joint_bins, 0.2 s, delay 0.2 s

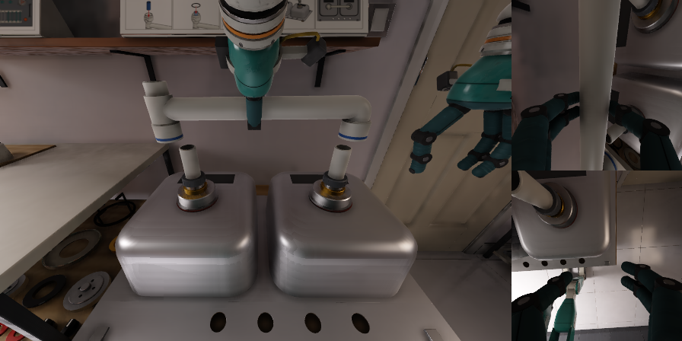R joints 74 77 -64 109 -91 85 -41, 441 -309 140, 0 -1 -100, -2 -100 1, 70, tips 0 -44 146, 12 43 147, -12 43 147. L joints 104 37 -89 113 -136 84 -73, 528 2 211, 75 0 -66, -66 0 -75, 34, tips 0 22 144, 12 -28 146, -12 -28 146. Torso joints 472. Base. Head 0 30. Camera 199 -1 269, 87 0 -50, 0 -100 0

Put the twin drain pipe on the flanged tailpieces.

128 128 128 129 128 128 129 141 128 128 128 128 128 128 128 128 128 128 128 128 129 128 128 128 39 128 128 128 128 128 128 128 128 128 128 128 122 128 128 128
